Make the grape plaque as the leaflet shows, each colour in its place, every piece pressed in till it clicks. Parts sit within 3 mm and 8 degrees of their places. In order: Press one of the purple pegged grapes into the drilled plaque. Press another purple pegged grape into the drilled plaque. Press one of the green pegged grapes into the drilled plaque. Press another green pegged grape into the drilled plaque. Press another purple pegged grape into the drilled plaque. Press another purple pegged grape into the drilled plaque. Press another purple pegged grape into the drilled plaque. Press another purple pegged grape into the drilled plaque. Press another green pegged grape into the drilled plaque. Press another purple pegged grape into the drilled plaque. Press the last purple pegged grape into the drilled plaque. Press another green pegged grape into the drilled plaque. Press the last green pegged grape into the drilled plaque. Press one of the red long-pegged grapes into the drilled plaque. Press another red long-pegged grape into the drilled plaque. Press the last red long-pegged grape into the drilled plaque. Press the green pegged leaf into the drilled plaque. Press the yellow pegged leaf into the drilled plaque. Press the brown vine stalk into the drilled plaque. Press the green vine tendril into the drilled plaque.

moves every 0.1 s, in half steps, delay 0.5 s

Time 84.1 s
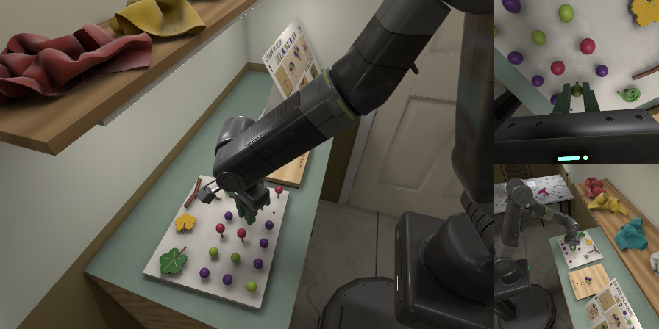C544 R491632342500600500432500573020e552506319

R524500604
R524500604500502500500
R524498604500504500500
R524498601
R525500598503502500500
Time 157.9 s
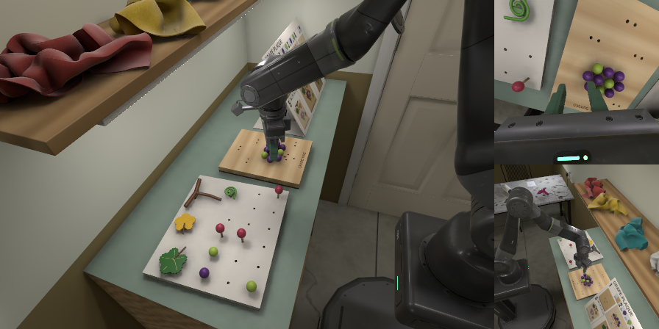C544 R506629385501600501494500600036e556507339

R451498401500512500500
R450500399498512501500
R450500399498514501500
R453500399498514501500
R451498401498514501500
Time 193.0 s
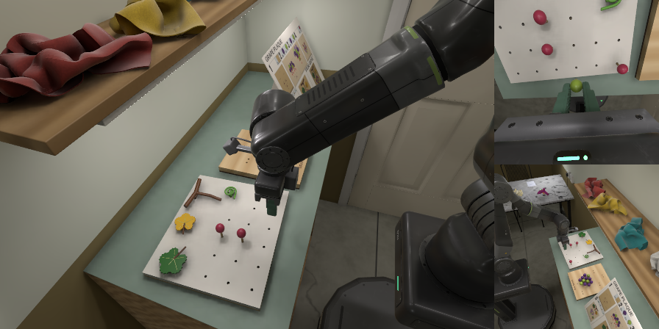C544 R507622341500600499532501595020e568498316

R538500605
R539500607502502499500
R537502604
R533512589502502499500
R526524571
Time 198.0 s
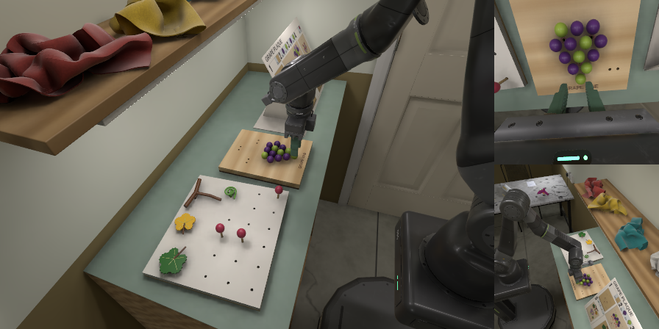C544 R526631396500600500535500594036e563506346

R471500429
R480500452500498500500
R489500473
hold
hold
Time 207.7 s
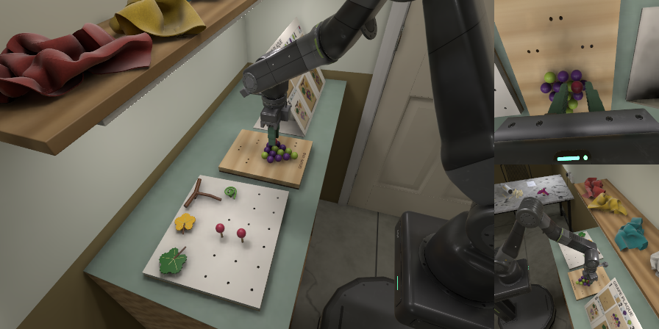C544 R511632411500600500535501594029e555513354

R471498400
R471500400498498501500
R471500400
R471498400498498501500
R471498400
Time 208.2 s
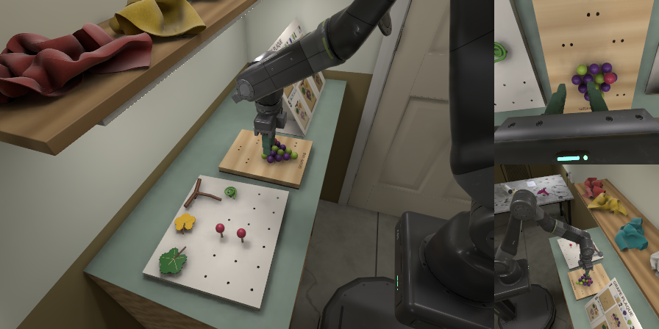C544 R506629394500600500534500594036e555509344

R471498400500498500500
R471498400500498500500
R472498402
R475498408498498501500
R478500415
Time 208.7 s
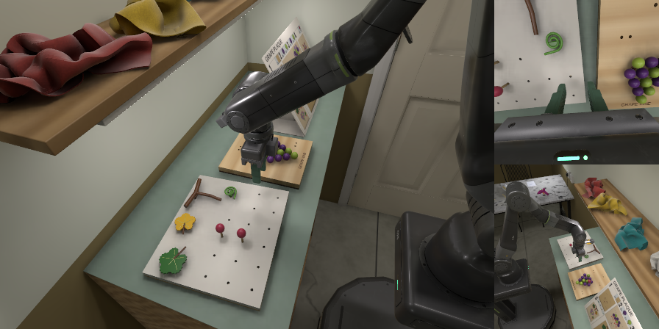C544 R497629365500600500532500595036e554506328

R482500433498498501500
R488498456
R494498477
hold
hold
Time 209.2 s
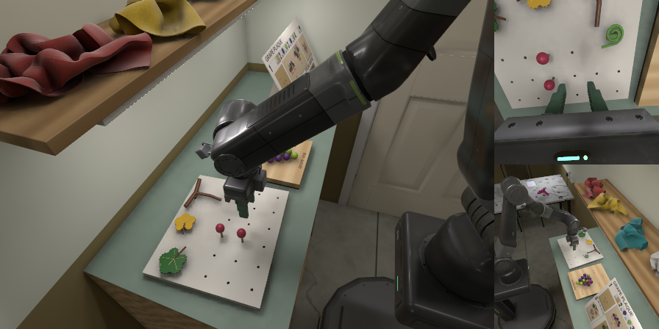C544 R490629339500600501530500595036e552505316

hold
hold
hold
hold
R503498503
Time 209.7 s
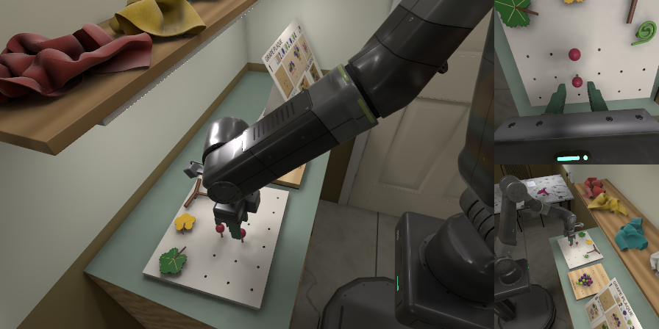C544 R487629331500600500530500595036e552506313

hold
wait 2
R503506500
R503512500
R503520500
R503524500
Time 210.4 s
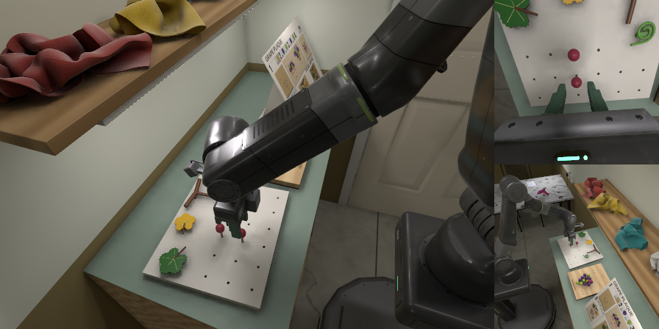C544 R487629331500600500530500595036e552506314

R503524500
R503518500
hold
hold
R503498500500500500464
hold
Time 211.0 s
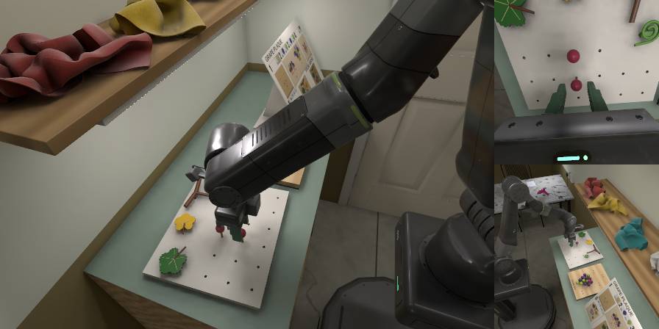C544 R487633331500600500530500595036e549507314

hold
hold
hold
hold
R502496499
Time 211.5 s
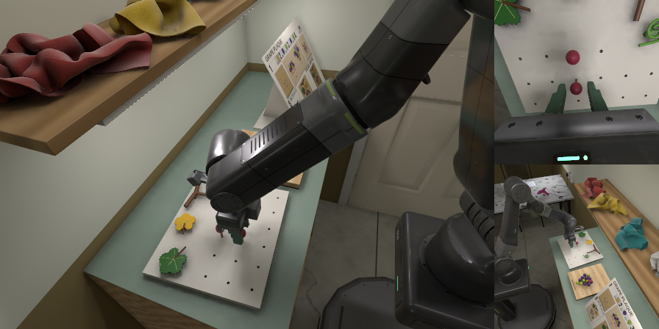C544 R487635331500600500530500595036e548508314

R502486499
R503470500
R504442502
R506422508
R519428536
R532448569
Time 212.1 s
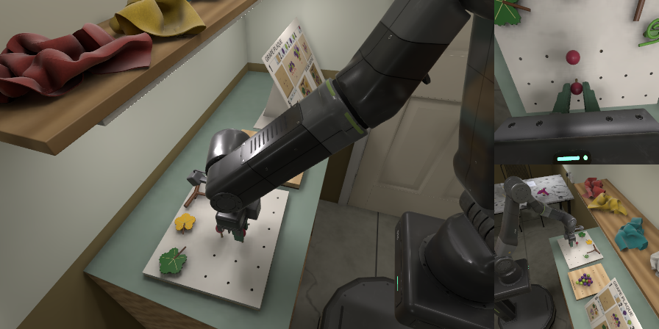C544 R487635331500600500530500595020e548508314

R543474591500502500500
R546492599
R547498601502502499500
R549500602502502499500
R549500602502504499500
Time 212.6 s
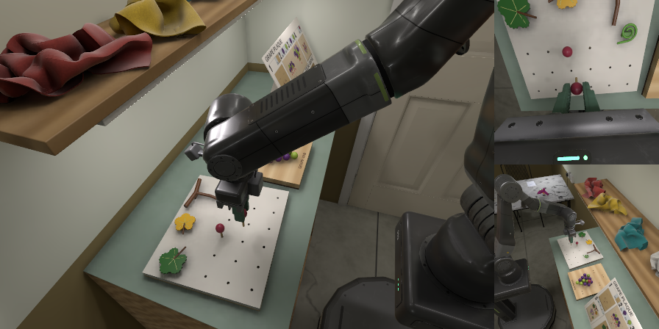C544 R490620336499600500530500595020e558503315

R549500602
R547500601
R547500601500502500500
R547498601
R548500598503504500500
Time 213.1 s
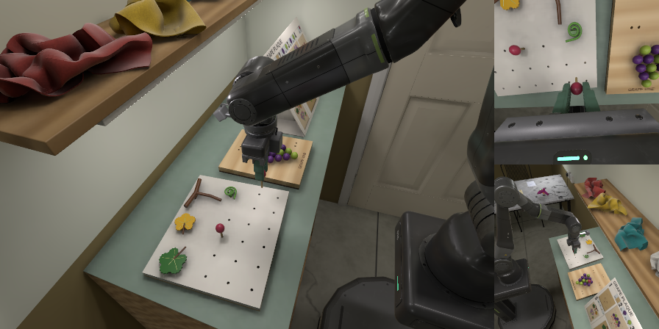C544 R503618365500600499532501595020e564501327

R540512586
R533522566
R518528539
R508526514
R503516500
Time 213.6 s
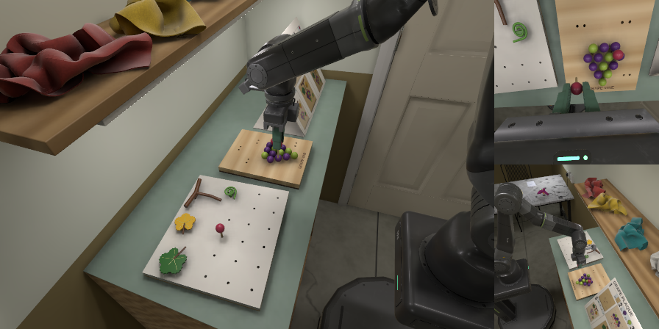C544 R514617390500600499534501594020e565502336

hold
hold
R502498499
hold
hold
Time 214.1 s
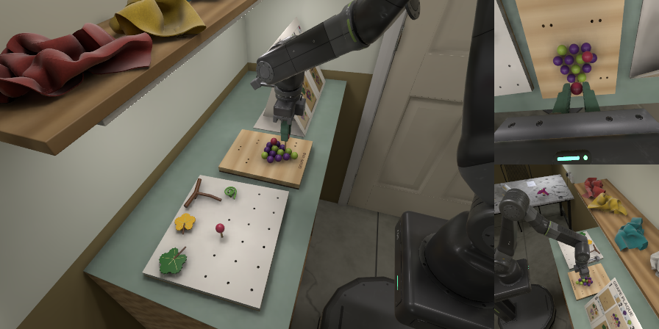C544 R519624402500600500535500594020e564505345

R500498497
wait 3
R502510496
R503520497
R502526499
R502528499
R500526497
R500522497
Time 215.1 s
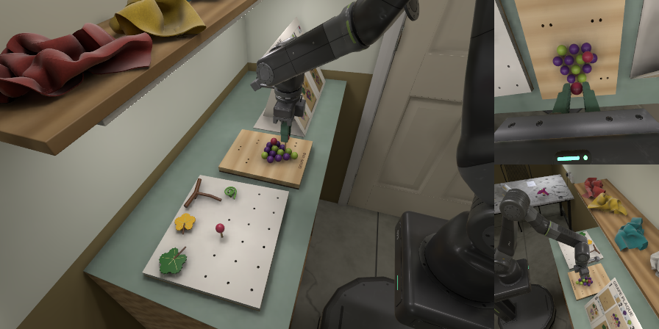C544 R520625402500600500535500594020e563506346

R503522497
R503526497
R500524497
R500520497
hold
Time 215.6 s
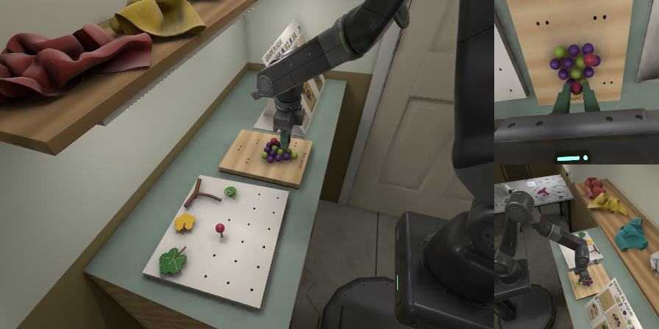C544 R519631402500600500535500594020e560508348

hold
R502506496
R502496496
R502494496
hold
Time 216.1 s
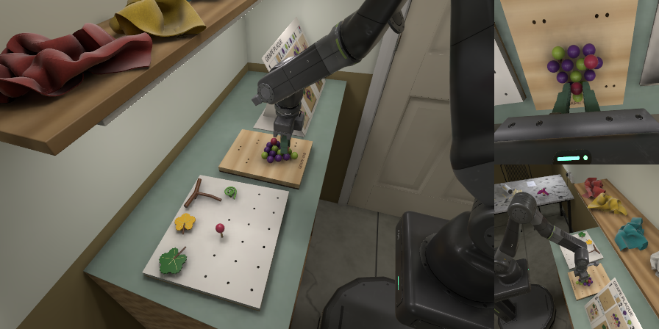C544 R520635402499600501535499594020e558510350

hold
R502494499499500498510
R502494499499500498509
hold
hold
R500496497
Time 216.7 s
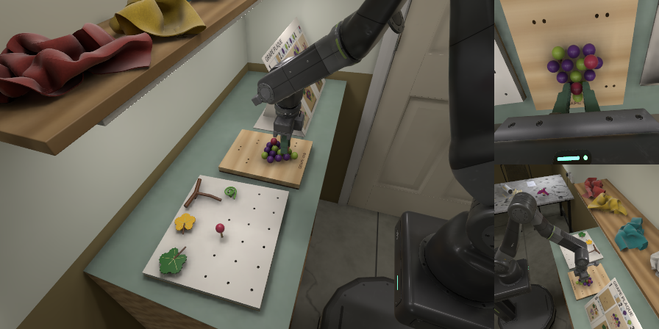C544 R520635402500600501535500594020e558510349

hold
R500492497
R503480497
R495472484500500500507
R475474459
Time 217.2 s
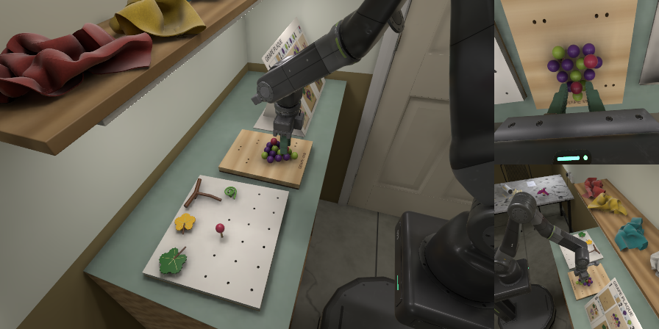C544 R520634402500600500535500594029e558509350

R456484433500498500500
R445492416
R442498408500498500500
R441498407498498501500
R441498407498498501500
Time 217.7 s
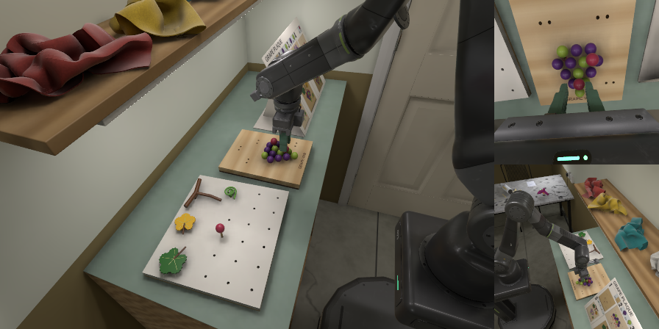C544 R518630400500600500535500594029e560508348

R441498407
R441500407500498500500
R441498407498496501500
R441498407
R441498407498498501500
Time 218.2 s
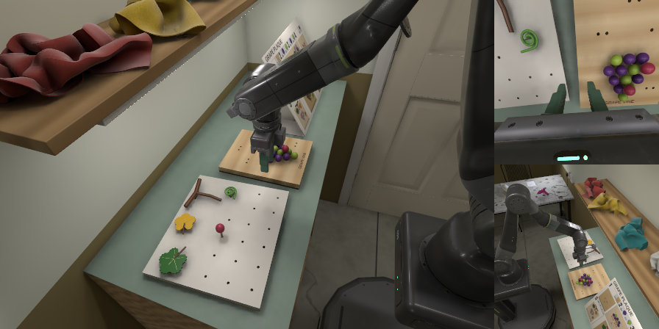C544 R503629377500600500533500594036e556506336

R441500411
R446500417500498500500
R457498434
R472496456498498501500
R487498477
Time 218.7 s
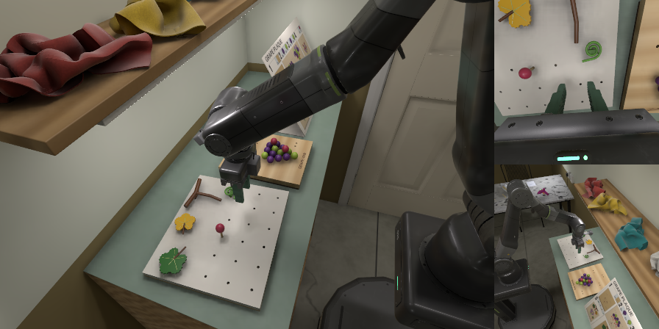C544 R487629352500600500531500595036e550508325

hold
R502500499
hold
hold
hold
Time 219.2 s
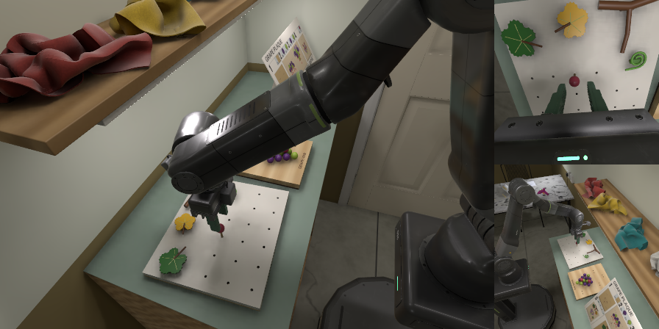C544 R475629335501600500530500595036e544511316

hold
R504498502
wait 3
R501504502
R501512502
R503522500
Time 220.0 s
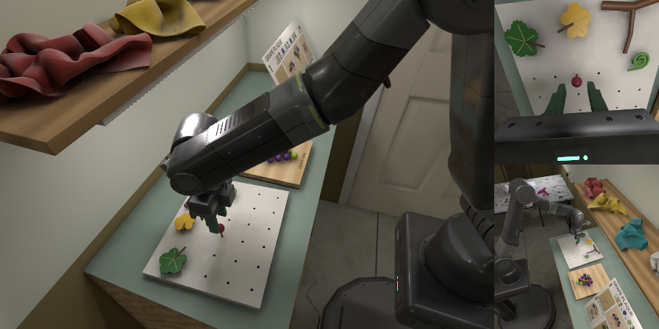C544 R475629335500600500530500596036e544511315

R502526499501500502500
R502522499
R503514500
R503508500
R503502500
hold
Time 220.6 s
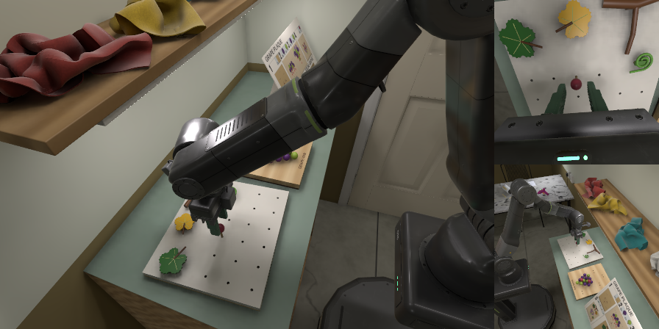C544 R475633335500600500530500596036e541512316

R503498500500500500464
hold
hold
hold
hold
hold
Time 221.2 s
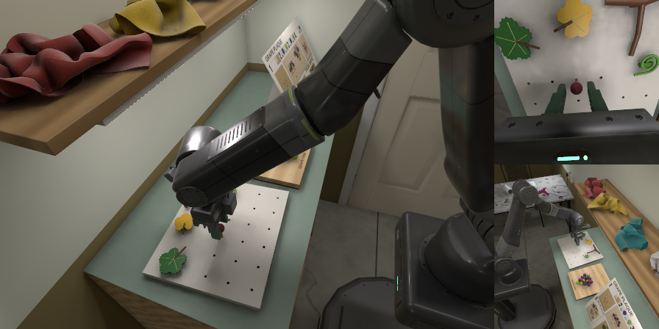C544 R475635335500600500530500596036e540513315

R502496499
R502484499
R501468502
R505444506
R511428517
R526442548
R541470580500502500500
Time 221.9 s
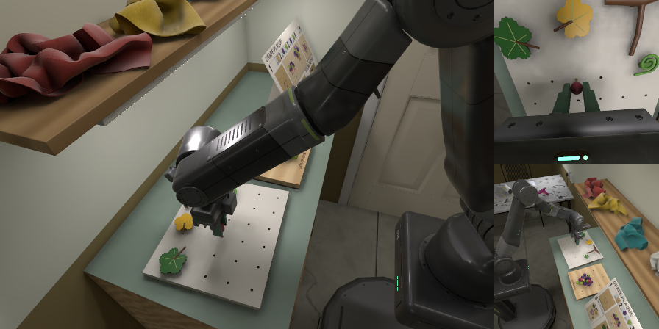C544 R475635335500600500530500596020e540513315

R549490599500504500500
R551496602
R553500601502502499500
R553498598502502499500
R553498598500504500500
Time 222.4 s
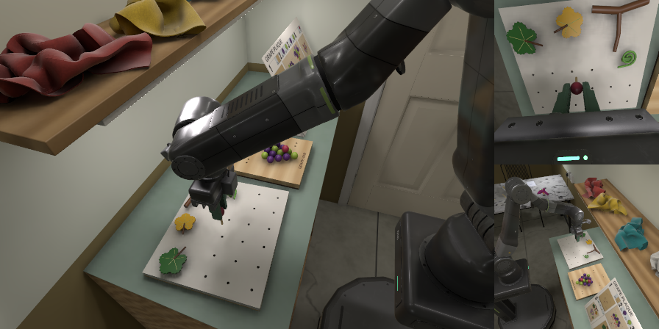C544 R477622339500600500530500596020e548508317

R552498600
R550500601502502499500
R550500598502502499500
R548498592
R544500580503502500500
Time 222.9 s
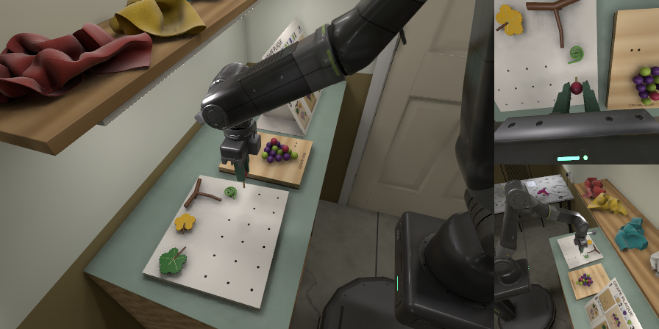C544 R490621366500600500532500595020e554506329

R528510552
R514518524500502500500
R505512506
hold
hold
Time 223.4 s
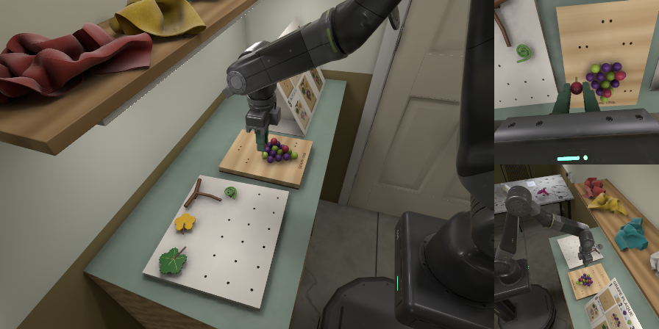C544 R503621392500600499534501594020e557507341

hold
hold
hold
R500500497
hold
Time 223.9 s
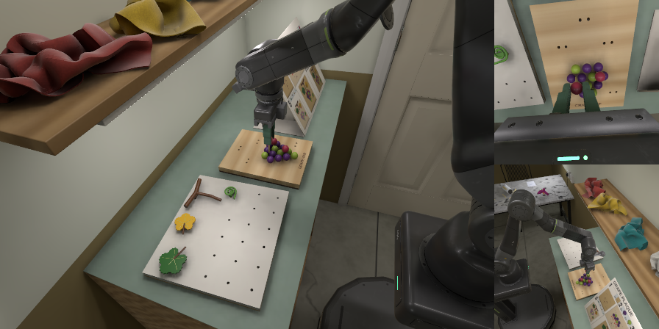C544 R507624400500600500535500594020e557509346

R500498497
R500498497
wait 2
R502510499
R503522500
R503528500
R502528499
R502524499
R502522499
R502522499
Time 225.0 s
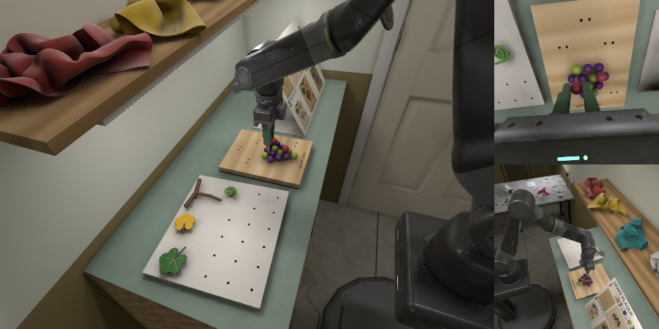C544 R507625400500600500535500594020e556510346

R502526496
R500524497
R502520499
R500522497
hold
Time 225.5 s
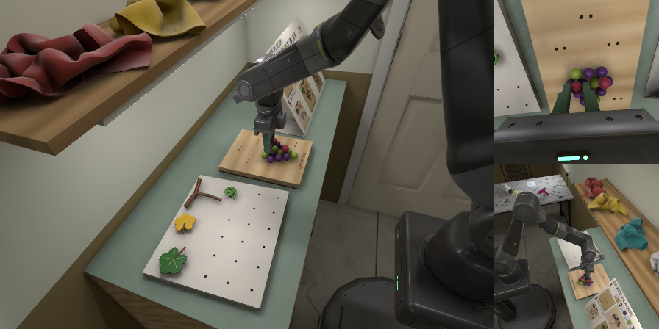C544 R507632400500600500535500594020e553512348

hold
hold
R500506497
R500496497
R500494497
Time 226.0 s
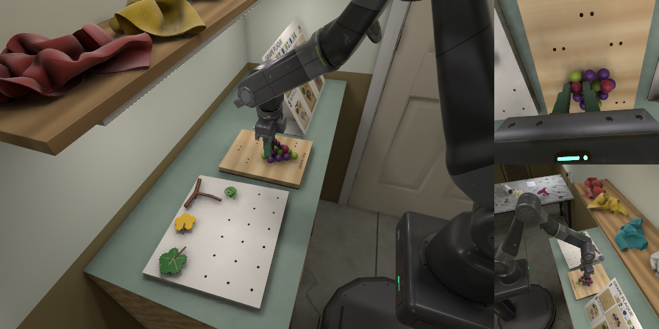C544 R507635400499600500535500594020e552513349

R500494497500500500500
hold
hold
R500494497500500500510
R500494497500500500509
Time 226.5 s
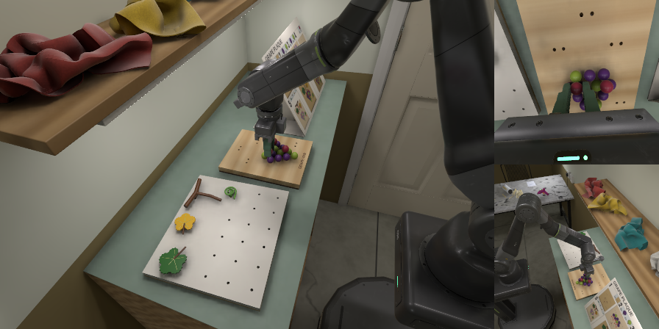C544 R507635400500600500535500594020e552513349

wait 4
R502492499
R502480499
R493472485500498500540
R476474460500494500540
R456482435500492500540
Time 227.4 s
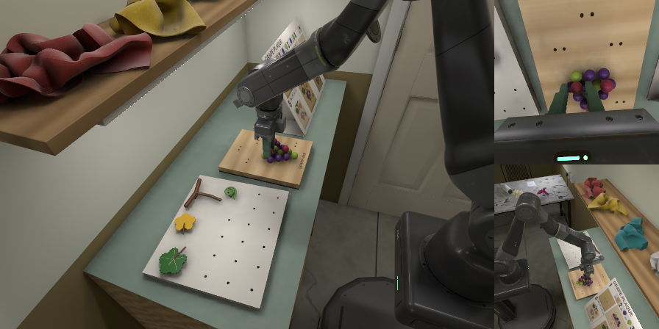C544 R507634400500600500535500594029e552513349

R443492420500490500540
R439496411500490500534
R436498408500490500500
R436498408500488500500
R436500408498488501500
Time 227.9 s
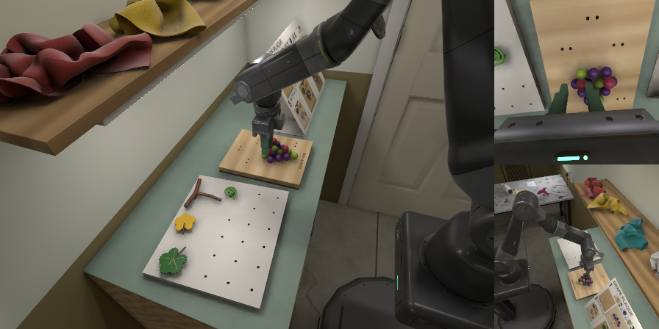C544 R505630396500600500533500594029e553511345

R436500408498488501500
R437498409498488501500
R436498410500488500500
R437500409500490500500
R436500408498490501500
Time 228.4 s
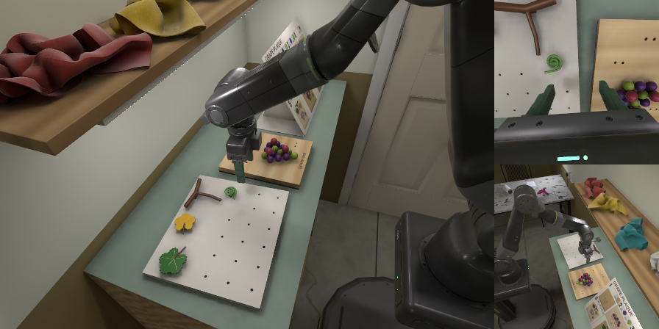C544 R488629373501600500524499597075e547511334

R437498409500488503500
R436498410498488501500
R436498410498488501500
R442506418500490500500
R454516429500492500500
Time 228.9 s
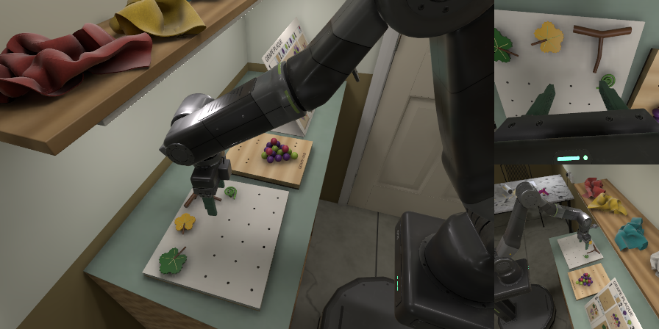C544 R469629346501600500513499599075e538515320

R467524452498494501500
R484526477
R497520493
R502508499
hold
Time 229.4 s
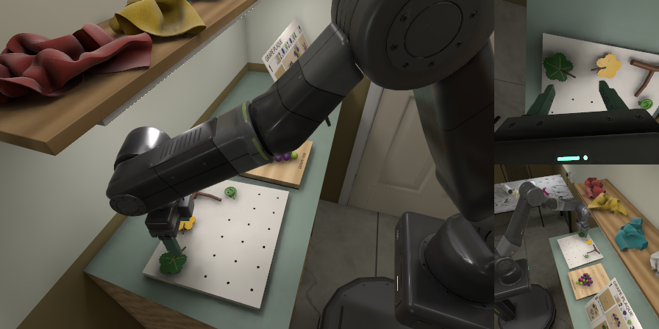C544 R454629325500600501503499600075e531521311

hold
hold
hold
R503498503
R504498505
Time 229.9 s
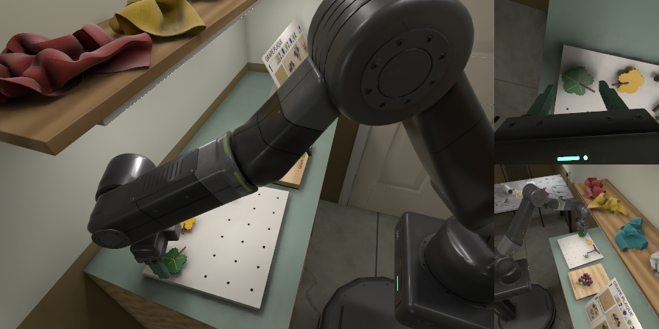C544 R449635318500600500501500600075e526526307

hold
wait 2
R501504502
R501512502
R503520503
R503524503
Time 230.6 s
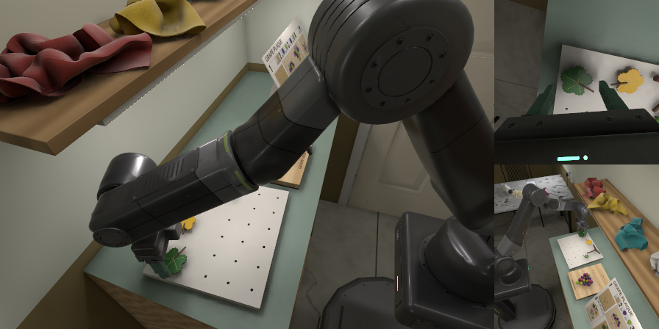C544 R449635319500600500501500600075e526526308

R501522502
R503516500
hold
hold
hold
R503498500500500500460
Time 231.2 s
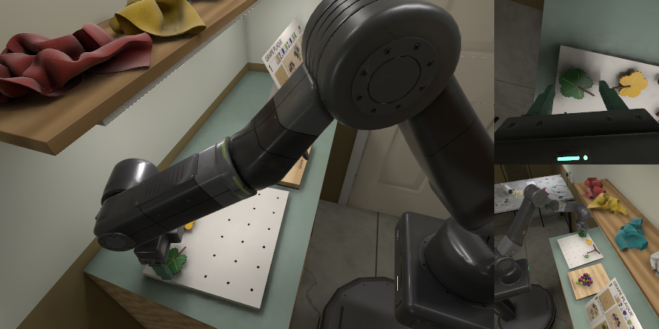C544 R449639319500600500501500600075e524527308

R501498502500500500460
R501498502500500500460
R503498500500500500460
R503498500500500500490
R503498500501500502490
R501496502501500502490
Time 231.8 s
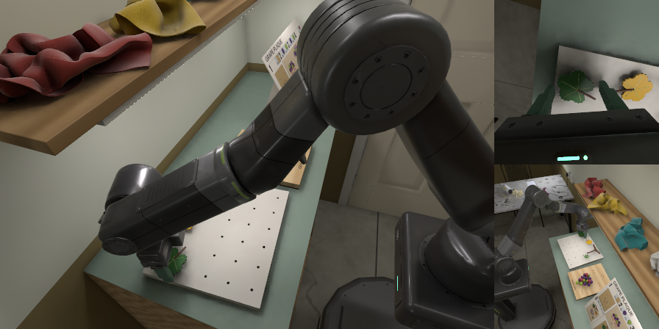C544 R449641319500600500501500600075e523528307

R503490500
R501480502
R503472500
R503472500
R503476500
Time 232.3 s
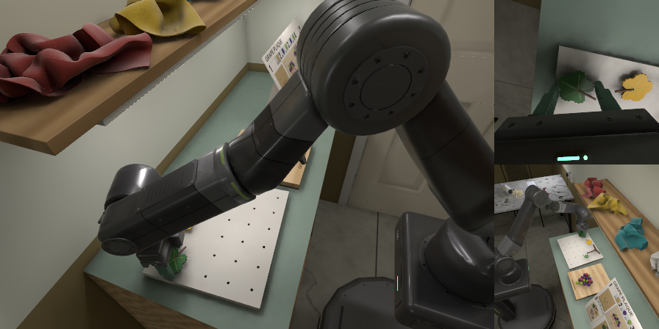C544 R449641319500600500501500600061e524528307

R501484502
hold
hold
hold
R503486500
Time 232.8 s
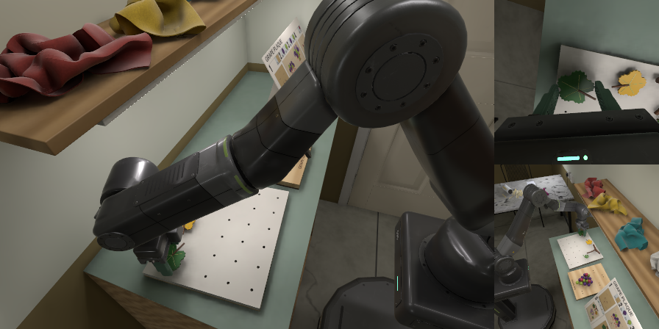C544 R449637319500600501501499600061e526526307

R504470502
R508450514
R518438532500502500500
R533454561
R545480585499502498500
R552498597499502498500
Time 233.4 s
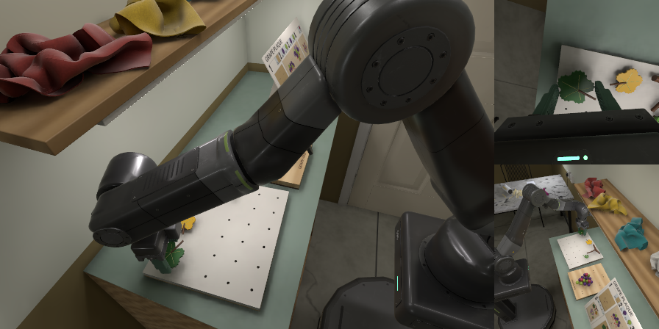C544 R449634319500600501501499600061e526525307

R553500598500502500500
R553498598501502502500
R553496598500504500500
R553498598
R553498598502502499500
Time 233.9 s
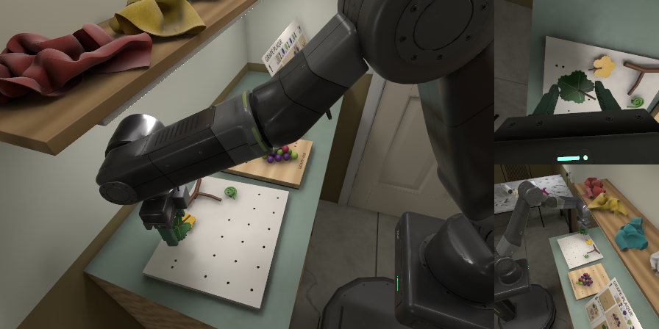C544 R455624331500600500502500600061e533518313

R552498597
R552498597502502499500
R552498597500504500500
R552498597
R551500595501502502500
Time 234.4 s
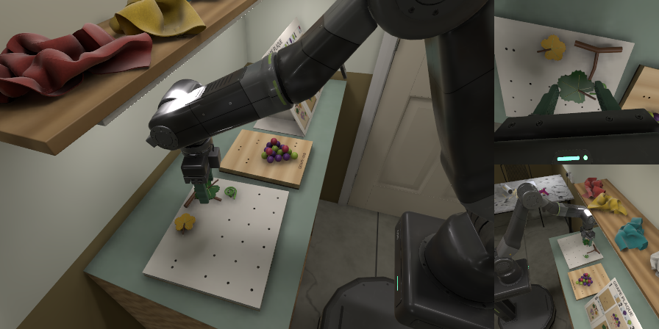C544 R468624357500600499504501600061e540514326

R547504591503502500500
R539518571
R528534547502502499500
R514538524
R506530508
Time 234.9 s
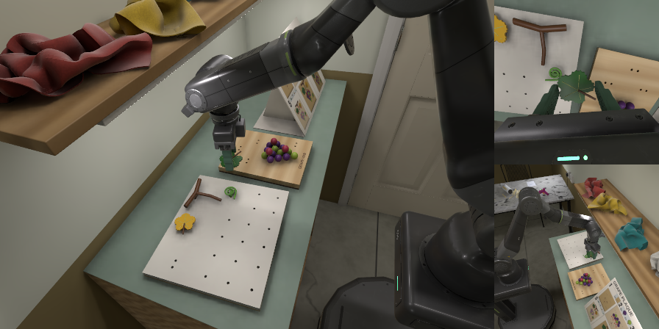C544 R483623386500600499506501600061e546514341

R502516499
hold
hold
hold
hold
